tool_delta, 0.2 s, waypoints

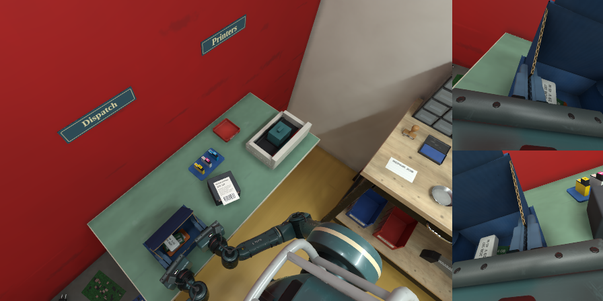R -121 1028 303, -66 23 71, 74 5 67, 2. L -245 1031 171, -77 22 60, 61 -7 79, 3. Base. Camera 1141, 0 85 52, 100 0 0

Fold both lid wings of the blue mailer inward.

R491504500504509496502 L491496498495509503502 B500500500
